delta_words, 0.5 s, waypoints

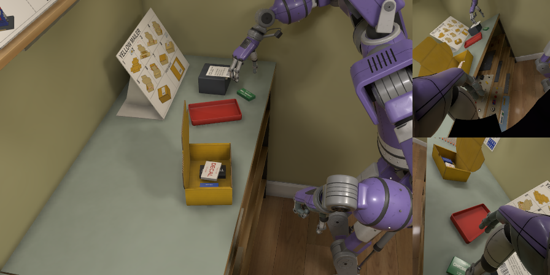R 111 983 1657, 1 100 -1, -81 0 -58, 79, tips 15 0 125, 24 93 125, 6 94 125, -10 40 66. L 235 970 887, 0 100 0, 43 0 -90, 54, tips 15 -13 124, 24 -81 125, 6 -81 126, -10 -40 66. Base. Camera 1921, -2 61 79, 100 4 0

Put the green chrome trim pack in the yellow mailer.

R right 6 down 43 away 23 ccw 1 open 1t500500500i500500500m500500500r500500500 L left 1 down 1 tipaway 0 open 1t500500501i500501500r500500500 B500500500
